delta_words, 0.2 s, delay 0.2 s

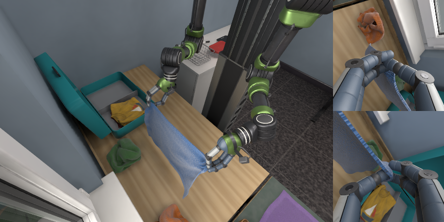R -54 605 541, -62 62 -48, -70 -71 -1, 0, tips 0 -5 141, 12 9 144, -12 6 144. L 175 605 244, -53 74 -41, -81 -58 0, 0, tips 0 0 140, 12 0 143, -12 -2 144. Base. Camera 942, 3 77 64, 100 -3 0

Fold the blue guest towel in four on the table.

R right 0t500522486i500480490m500482491 L right 0t500481488i500517490m500519489 B500500500
